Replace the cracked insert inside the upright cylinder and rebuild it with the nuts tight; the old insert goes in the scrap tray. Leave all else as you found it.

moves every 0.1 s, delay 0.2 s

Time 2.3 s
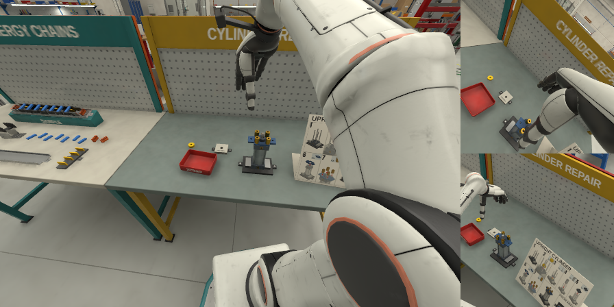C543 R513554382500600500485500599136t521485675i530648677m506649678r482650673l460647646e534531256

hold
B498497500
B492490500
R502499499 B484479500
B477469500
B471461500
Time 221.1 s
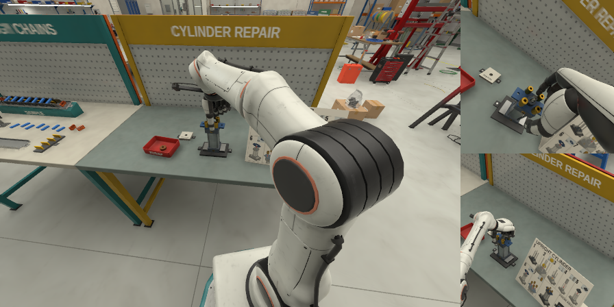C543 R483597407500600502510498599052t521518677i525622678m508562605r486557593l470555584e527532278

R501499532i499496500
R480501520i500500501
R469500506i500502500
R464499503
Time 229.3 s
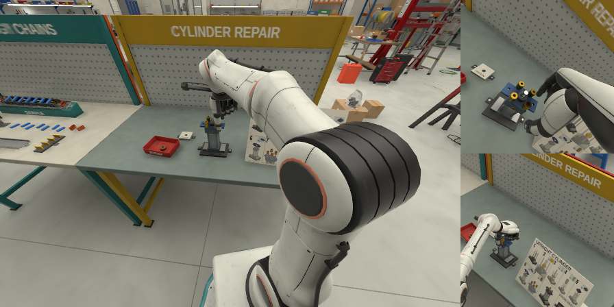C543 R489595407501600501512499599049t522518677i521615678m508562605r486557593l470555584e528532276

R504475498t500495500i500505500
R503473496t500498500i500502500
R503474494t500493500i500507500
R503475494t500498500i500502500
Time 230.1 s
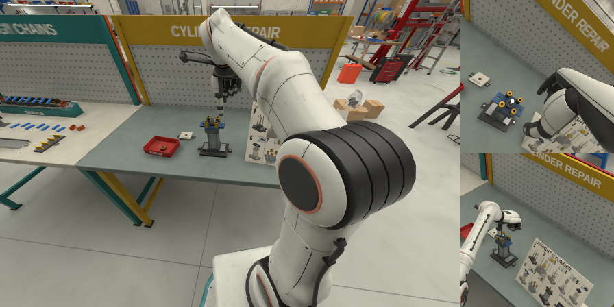C543 R492575407501600502512498599061t522511677i521623678m508562605r486557593l470555584e528532277

R501497498
hold
hold
hold
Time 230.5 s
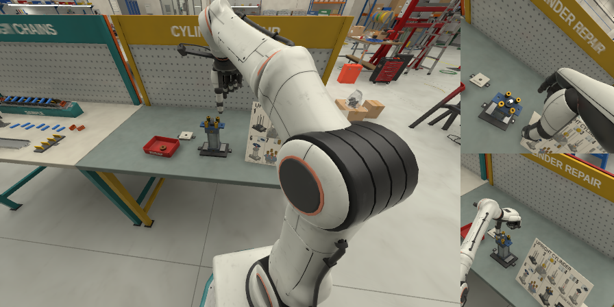C543 R493571406501600501512498599074t522502677i521631678m508562605r486557593l470555584e528532277

hold
hold
hold
hold
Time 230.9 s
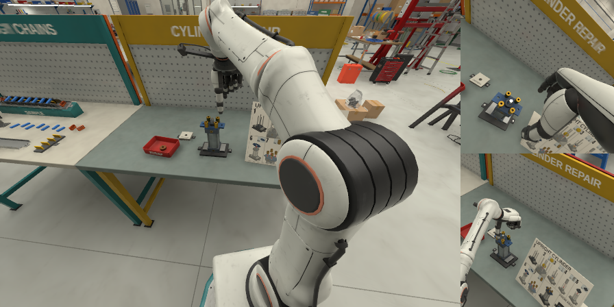C543 R493571406501600501512499599075t521501677i521632678m508562605r486557593l470555584e528532277

hold
hold
hold
hold
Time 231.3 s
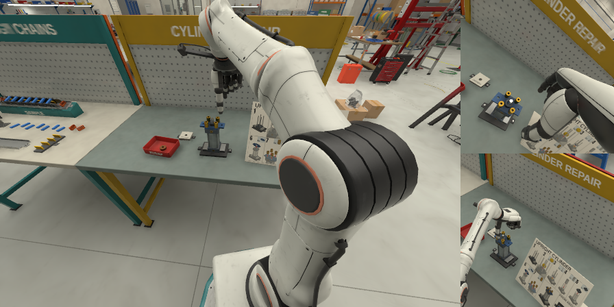C543 R493571406501600501512499599075t521501677i521632678m508562605r486557593l470555584e528532277

done
